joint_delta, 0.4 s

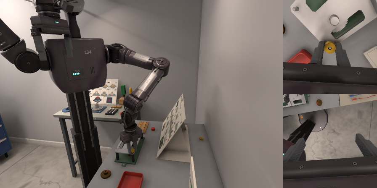R joints 170 31 -121 116 -81 65 125, 333 -136 606, 0 0 -100, 59 -81 0, 110. L joints 73 34 -114 105 -61 -22 -25, 352 126 85, 0 0 -100, 6 100 0, 25. Torso joints 936. Base. Camera 962 -231 622, -78 56 -30, 60 80 -5

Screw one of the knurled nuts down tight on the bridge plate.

R500500499499500500499500 L571463406507558538028494 B500500500
